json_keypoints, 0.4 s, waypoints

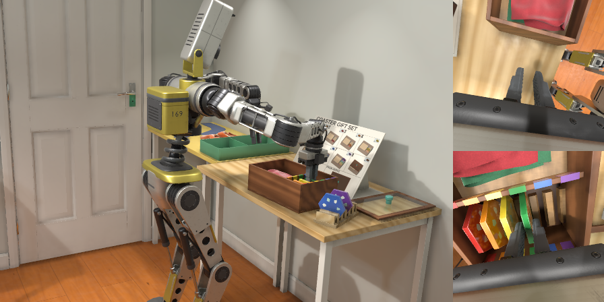R 371 -366 94, 0 0 -100, 100 6 0, 15. L 338 -38 182, 0 -26 -97, -100 -6 1, 18. Base. Camera -922 -1793 686, 52 82 -25, 85 -53 4
{"right": {"points": [371.5, -365.3, 214.0, 353.6, -366.6, 94.1, 388.6, -364.4, 94.0]}, "left": {"points": [337.7, -6.8, 298.4, 319.2, -38.8, 182.6, 357.2, -36.7, 182.2]}, "base": [0.0, 0.0, 0.000]}

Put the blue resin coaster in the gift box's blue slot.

{"right": {"points": [371.4, -365.3, 234.2, 349.1, -366.8, 114.3, 393.1, -364.1, 114.1]}, "base": [0.1, 0.0, 0.000]}
